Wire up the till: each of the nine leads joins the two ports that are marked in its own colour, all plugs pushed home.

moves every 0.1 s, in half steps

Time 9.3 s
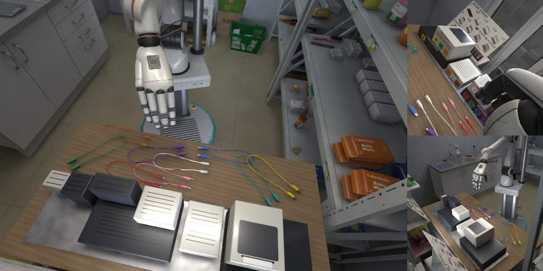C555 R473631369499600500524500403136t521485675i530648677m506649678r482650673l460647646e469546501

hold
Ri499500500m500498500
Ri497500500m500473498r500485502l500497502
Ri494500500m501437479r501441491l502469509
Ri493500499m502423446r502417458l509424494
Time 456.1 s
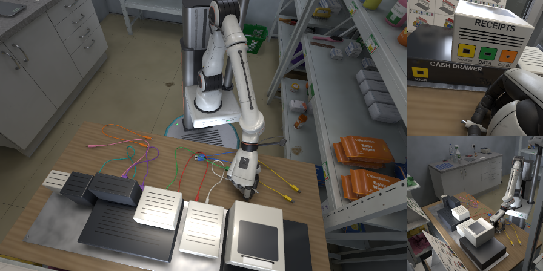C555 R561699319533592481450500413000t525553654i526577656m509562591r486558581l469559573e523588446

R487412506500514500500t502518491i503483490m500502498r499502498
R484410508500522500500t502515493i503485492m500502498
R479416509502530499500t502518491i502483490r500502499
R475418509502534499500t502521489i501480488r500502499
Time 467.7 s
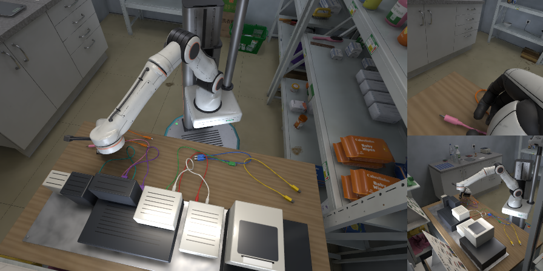C555 R396695366462592495486500599009t525545655i525589657m509562605r486557594l470555584e487604417

hold
hold
hold
R482500505
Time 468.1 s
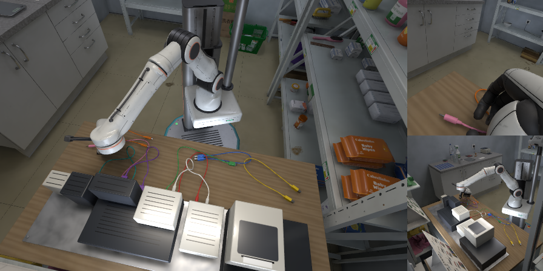C555 R396695366462592495486500599009t525545655i525589657m509562605r486557594l470555584e487604417

R461504507
R446512510
R448520508
R466530506
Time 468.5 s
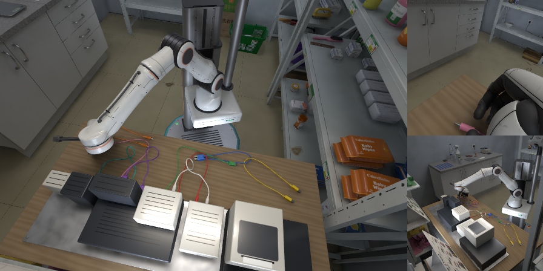C555 R385699368462592495486500599009t525545655i525589657m509562605r486557594l470555584e482607415

R488534503
R501524502
R504512502
R503504501
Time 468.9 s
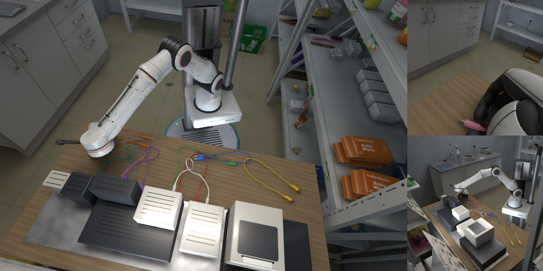C555 R385703368462592495486500599009t525545655i525589657m509562605r486557594l470555584e480609414

R503502501
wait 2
Rt499505500i500495500
hold
Rt500504500i501495500
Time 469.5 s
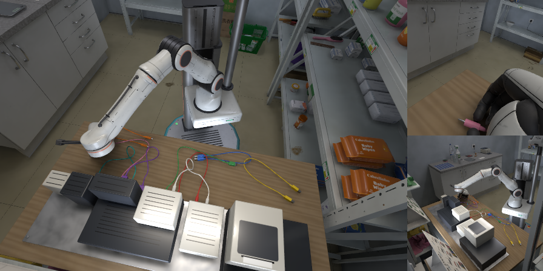C555 R385704368462592495486500599004t524549655i525585657m509562605r486557594l470555584e480609414

Rt500503500i501495500
Ri501495500
R501500502t500502500i500495500
Rt500503500i500495500
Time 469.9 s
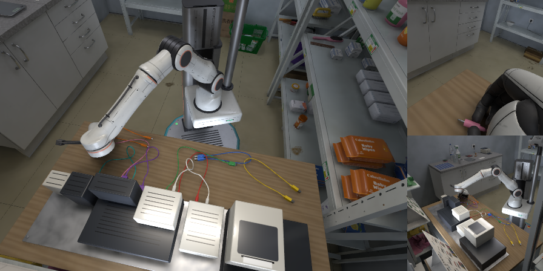C555 R385704368462592495486500599000t525551654i526580657m509562605r486557594l470555584e480609414

Rt500501499i500498498r500500499
Rt501507496i502493495m500500496r500501496l500501497
Rt501512494i502488493r500500496l501500496
Rt501513494i502488493m500500495r500500496l501501496
